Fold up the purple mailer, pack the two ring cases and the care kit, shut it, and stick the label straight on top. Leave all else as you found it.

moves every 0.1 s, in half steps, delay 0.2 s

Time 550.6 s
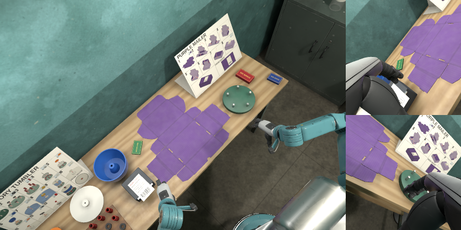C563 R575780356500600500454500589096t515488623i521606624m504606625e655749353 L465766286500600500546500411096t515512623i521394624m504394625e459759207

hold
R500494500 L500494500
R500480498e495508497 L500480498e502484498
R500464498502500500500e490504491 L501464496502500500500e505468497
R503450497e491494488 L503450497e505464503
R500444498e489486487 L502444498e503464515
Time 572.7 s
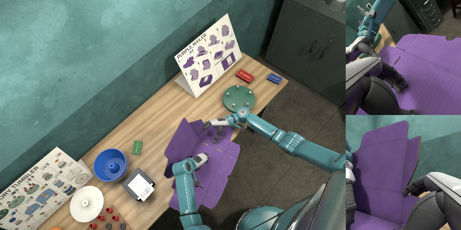C563 R511806366444555438418451531080t515501625i522598624m504594625e606777342 L501813331500600501431501428044t514481624i521423626m504422626e495762246

hold
Ri499474500 Lt500499500
Ri499473500m501493500
Lt500499500
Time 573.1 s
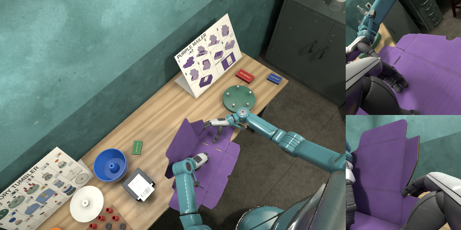C563 R511806366443554438419451531079t515501625i523596625m504593625e605777342 L501813331500600501431500428045t514482624i522423625m504421625e495762246

Ri498473500 Li500498500
Ri498472500 Lt500499500m500496501
R498530475500490490500m501494500 Lt500500501m500496502
R502526482500492490500i498472500m501495500
R505522489502492490500 Li499499501
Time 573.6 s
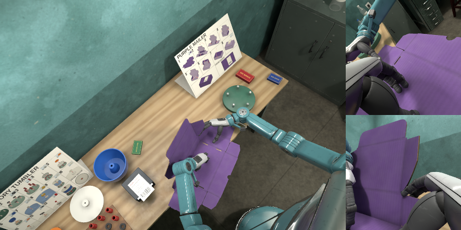C563 R511805366443554438419451531077t515501625i522594625m504591625e605776342 L501813331500600501431500428046t515482624i522422625m504422625e495762246

R507518495502494490500i498473499m501497500 Li499501500
R508516502500496492500i497474499 Lt500501500
R508514508500498492500m500499500 Lm499497501
R511512517i496480498m500501500 Lt501502500
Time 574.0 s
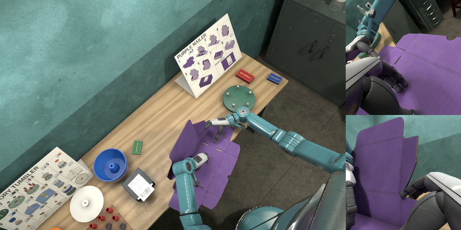C563 R512805366444554437419450531073t515501625i523589626m505589626e606776342 L501813331500600501431501428045t515482625i521422626m504421626e495762246

R514510528501500494500i496483498m499503500
R516508537i496486499m499504500 Lt501503500
R515506540499500494500i497491499
R512504536i498495500m500502500 Lm500497501
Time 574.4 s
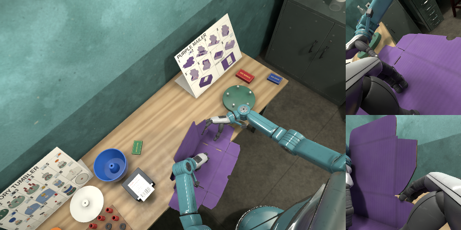C563 R514803371444554438419451530069t515501625i521580626m504591626e605772345 L501813331500600501431501428046t515483624i521422625m504422626e496762246

R509506523i499499500e474440523 Lm500497501
Ri499502500 Lt501503501i501500500
Ri501508500 Lm500497501
Ri502513500
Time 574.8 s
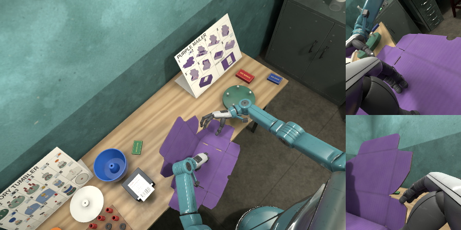C563 R516803376445555437418452531069t515501625i519578626m504593626e600762350 L501813331500600501431501428046t515483624i521423625m504422625e496762246

Ri502511500
Ri501507499
Lm500498501
hold
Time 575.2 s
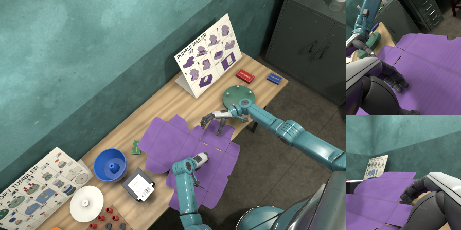C563 R516803376445555437417453531076t515501625i521592626m504593626e600762350 L501813331500600501431500428046t515483624i522423625m504422625e496762247

R498500510502502498500
R498494528505508497500t500506501i500496501m500498500 Lt501504501
R498490543508512494500t500501500i500499500m500499500 Li499500501
R499490541508510494500t500507500i500495500m500498499e493466515
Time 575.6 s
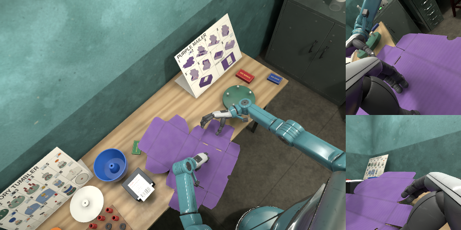C563 R516803378444557440417453532075t515502625i521592626m504592626e600761350 L501813331500600501431500428046t515483624i522423625m504422625e496762247

R497496522t500512500i500492500m500496500 Li499500500m499498500
R497500505500502498500t500497500i500502500m500501500
R498504502t500493499m500501500 Lt501504500
Rm500502500 Li500499500
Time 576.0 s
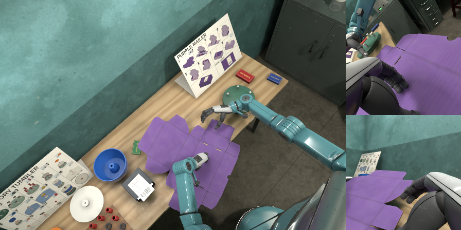C563 R516801384444561444418455534063t515510625i521586626m504590625e600757352 L502813331500600501431500428046t515483625i521423626m504421626e496762247

hold
Rt500499500
Lm500500501
R498504508502502498500t500502500i500501500e511518496
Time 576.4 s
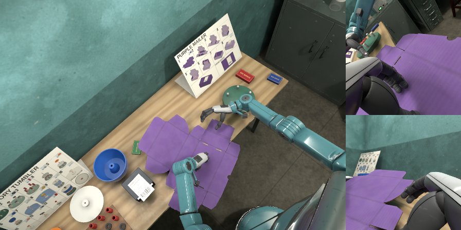C563 R516801384443561444418455534075t515502624i521592626m504591625e599757352 L502813331500600501431500428047t515484624i521423625m504421625e496762247

R495504511505506495500t500507500i500498500m500498500e533558489 L495524495i501498500m501500500
R494502507506508491500t500502500i501500500e545572484 Lm501501500
R493500505508510492500t500504500i500498500e538554486 L493526494
R491498510510514490500t500498500 Lm500501500
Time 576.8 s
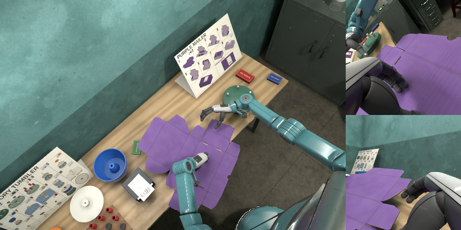C563 R515801385444565449417457536070t515506624i521591626m504590625e605766351 L501813332500600501431500428047t516484624i522423625m505421625e496762247

R491500514513518487500t500501500i500501500m500499500
R484502515517522479500i500501500 Lm499502500
R479506510523528472500t500507500i500497500m500498500 Lt499504501i499499500
R476506507525532471500t500502500i500498500m500497500
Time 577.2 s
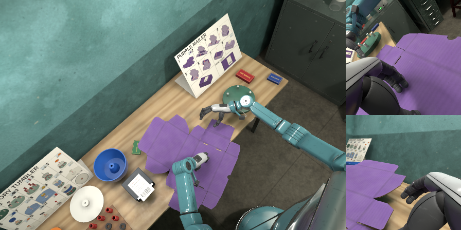C563 R513802388446575461418462542069t515506624i521591626m504589625e611772349 L501813332500600501431500428047t516484624i522422625m504422625e496762247

R474504504525532471500t500502500i500496500m500495500 Li499500500
R472504506525532471500t500501500i500496500m500495500
R472506508525534471500t500502500m500496500 Lt498505500
R473508508525534471500t500503500i500496500m500497500
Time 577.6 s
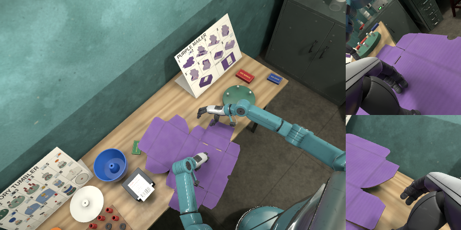C563 R509803390458590488421471554061t515510624i521587626m504584625e612772350 L501813331500600500431500428046t516483625i521422625m504423625e496762247

R475508509525532471500t500504500i500496500m500497500
R478506507522528474500t500503500i500496500
R482506506517522479500t500503500i500499500 Lt497505501
R488506506511514486500t500509499i500495499m500496499 Li500501501
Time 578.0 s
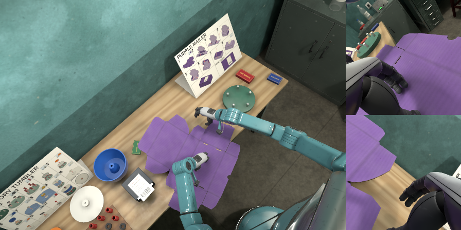C563 R505804392476596511429475566053t515513624i521582626m504581625e602770346 L501813331500600501431500428046t516483624i521422625m504423625e496762247

Rt500499500i500499500m500499500 Lm501501501
Rt500498500i500499500 Li500501500
hold
Lm500499500
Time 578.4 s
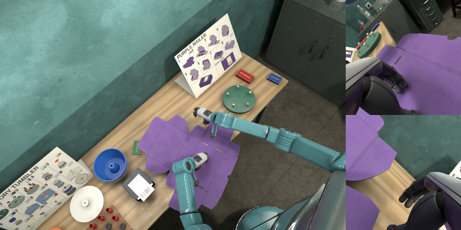C563 R504804393482597517432475569049t515516624i521580625m504579625e598768344 L501813332500600501431501428046t516484625i521423626m504423626e496762247

Lt496505500
hold
R497504503 Lm500499500
hold
R496504501
hold
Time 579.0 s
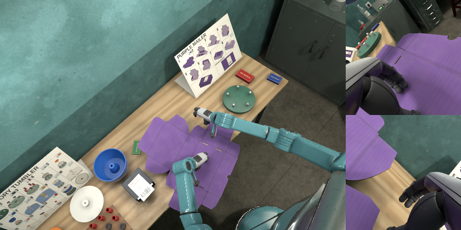C563 R504805393483597517432476569050t515514624i521580625m504579625e597768344 L501813332500600500431500427046t516483624i521423625m504423625e496762247

Lt496506500i501500500
Lt495506500
R498506502
R497516497 Lm499499500
R495530493
R494536488
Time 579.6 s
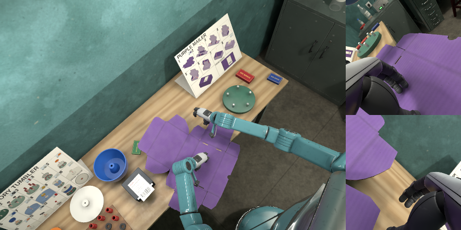C563 R504806393483597517432476569050t515514624i521580625m504579625e597768343 L501813332500600500431500427046t516484624i521423625m504423625e496762247

R494532490 Li500499500m500499500
R497518495
R498508500 Lt494506500
hold
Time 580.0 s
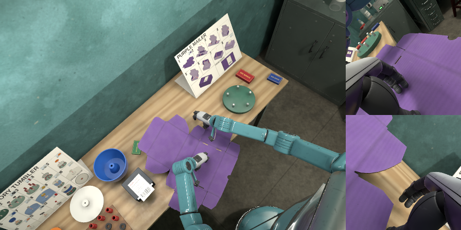C563 R503811391483597517432476569050t515514624i521580625m504579625e597770341 L501813331500600500431500427046t516483624i521423625m504422625e496762247

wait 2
R498504502 L495520495
R498506502 L495516495i500499501
R498506502 L495512495500500500500m501500501
R498508502 L495510495
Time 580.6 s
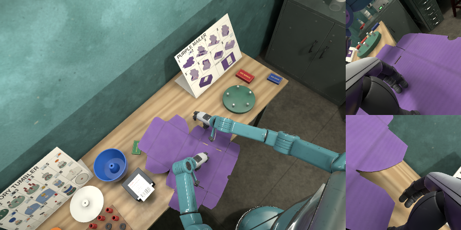C563 R503812391483597517432476569050t515514624i521580625m504579625e597770341 L501813331500600500431500427049t513485624i521422625m504422625e496762247

Lt501500500i500502500
Lt504490499i500506499m500503499
R508508502 L500508500498502500500t505481498i500511498m500505499
R520508503 L502508502498506500500t505476496i500514497m500507498
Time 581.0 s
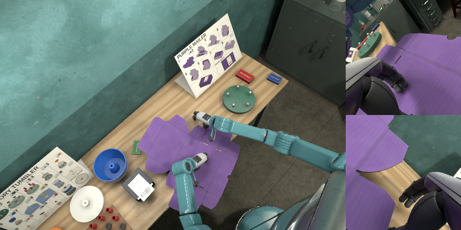C563 R503812391483597517432476569051t515514624i521580625m504579625e596770341 L501813331500600501431501428047t512485624i521424625m504423625e495762246

R532510503 L506508508500510500500t503483498i500508499m500504499
R536510504t499497501 L508506510500510500500t502496500i500499501m500501500
R534512506 L508504510500510500500t500506501i500494501m500497501
R531512507t498495501 L508506512500510500500t500509502i500492501m500496501
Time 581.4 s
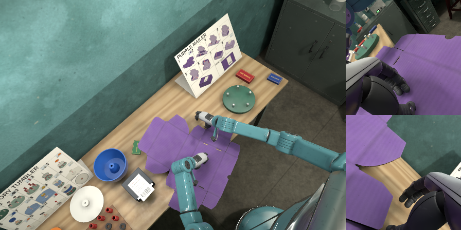C563 R508812391482597517432475569047t517518624i521580625m504579625e602773343 L502814332501600500426501432022t516468622i521434624m504428624e497761249

R531512507t497493500 L506508512500510500500t499509502i500493501
R529514507t496491500 L506508510498510502500t499508501i500495501m500497501
R529514507t496491500 L504508509500510502500i500497501
R531514507t496490500 L504508509500510500500t498509501i500495501m500498501
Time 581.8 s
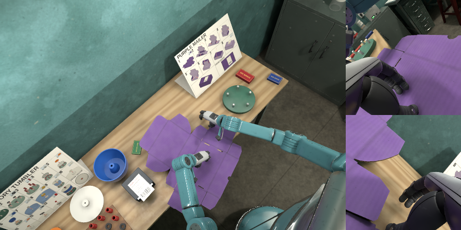C563 R513812392482597517432475569046t517518624i521580625m504579625e607776344 L503814334500600500422500437035t517476624i521427625m504425625e500759254

R531514507t496489500 L506508510500510500500t499508501
R530516505t495489500 L508508512500510500500i500495500m500498500
R530516505t495489500 L506508512500510500500t499504500i500497500
R530516505t495489500 L504508509498510500500t498502500
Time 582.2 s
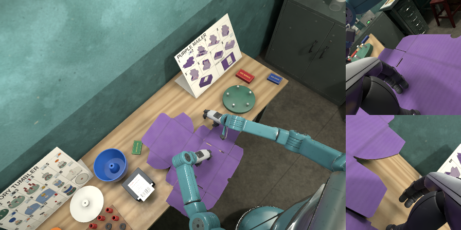C563 R518812393482597517432475569048t516517624i521580625m504579625e613778345 L505813337501600501417501444047t516485624i521422626m504423625e503757259

R532516505t495488500 L506508510500510500500i500501500
R532516505 L506508512500510500500t498499500
R524518503t495488500 L504508509500508500500t498498500
Lt498497500i500501500
